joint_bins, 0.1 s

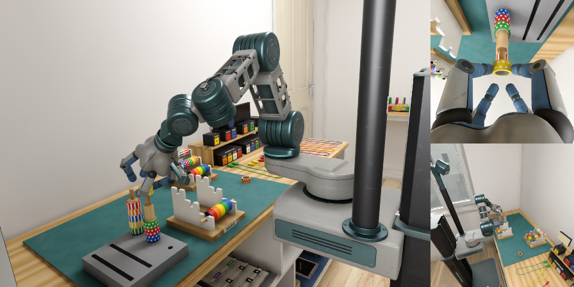R joints 8 -100 25 102 59 36 3, 458 342 1004, 69 0 -72, 51 71 49, 41, tips 0 -36 157, 36 0 157, 0 24 154, -24 0 153. Torso joints 578. Base. Camera -181 799 1294, 61 -75 -26, -78 -62 -7

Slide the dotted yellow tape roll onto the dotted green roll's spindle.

130 127 133 131 123 124 136 42 128 128 128 128 128 128 128 128 128 128 128 128 128 128 128 128
